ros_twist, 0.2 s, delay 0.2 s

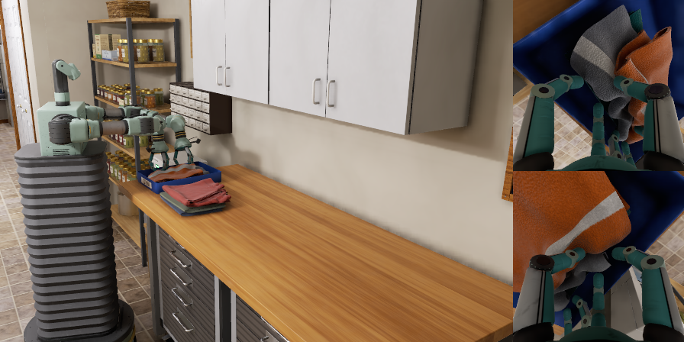R 459 165 63, 5 -13 -99, -36 92 -14, 47, tips 0 -31 146, 27 16 146, -27 16 146. L 596 211 65, 14 -38 -92, 33 -85 40, 52, tips 0 34 146, 29 -17 146, -29 -17 147. Base. Camera 420 -2354 765, 21 94 -28, 98 -21 1

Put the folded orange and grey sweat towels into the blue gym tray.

right_twist: {linear: {x: 0.000, y: -0.003, z: -0.016}, angular: {x: 0.00, y: 0.00, z: 0.00}}
right_gripper: {position: 0.047}
right_thumb: {thumb_x: 0.000, thumb_y: 0.000, thumb_z: 0.000}
right_index: {index_x: 0.000, index_y: 0.000, index_z: 0.000}
right_middle: {middle_x: 0.000, middle_y: 0.000, middle_z: 0.000}
left_twist: {linear: {x: 0.002, y: -0.003, z: -0.014}, angular: {x: 0.03, y: 0.00, z: 0.00}}
left_gripper: {position: 0.052}
left_thumb: {thumb_x: 0.000, thumb_y: 0.000, thumb_z: 0.000}
left_index: {index_x: 0.000, index_y: 0.000, index_z: 0.000}
left_middle: {middle_x: 0.000, middle_y: 0.000, middle_z: 0.000}
cmd_vel: {linear: {x: 0.000, y: 0.000}, angular: {z: 0.00}}
